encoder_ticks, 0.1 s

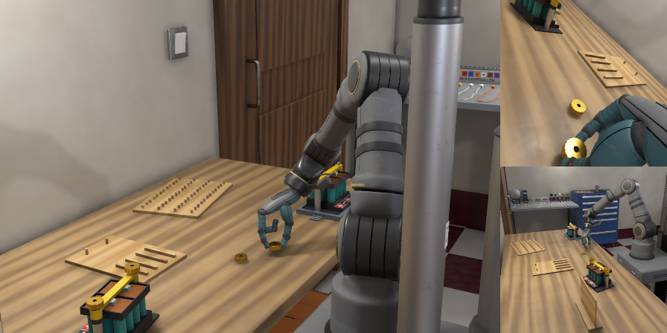R joints 76 23 26 113 33 61 -99, 342 -184 27, -14 21 -97, 83 56 0, 11, tips 13 23 105, 13 56 105, 5 37 57. Torso joints 461. Base. Camera -253 848 573, 51 -81 -30, -85 -53 -3
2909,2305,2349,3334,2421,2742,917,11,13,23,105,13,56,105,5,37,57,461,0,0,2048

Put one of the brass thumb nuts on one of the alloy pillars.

2924,2275,2331,3273,2431,2800,982,0,14,33,103,14,48,103,5,37,56,461,0,0,2048
